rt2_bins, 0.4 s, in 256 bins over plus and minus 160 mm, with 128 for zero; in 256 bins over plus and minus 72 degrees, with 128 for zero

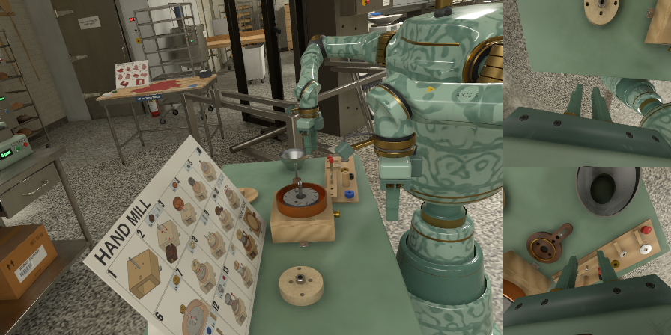R 339 -259 118, 0 1 -100, -62 -78 -1, 36. L 336 338 220, 0 1 -100, -38 -92 0, 18. Base. Camera 604 870 598, -4 -91 -41, -98 10 -14

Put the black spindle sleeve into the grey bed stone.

0 124 119 124 128 128 125 171 128 128 128 128 128 128 214 128 128 128
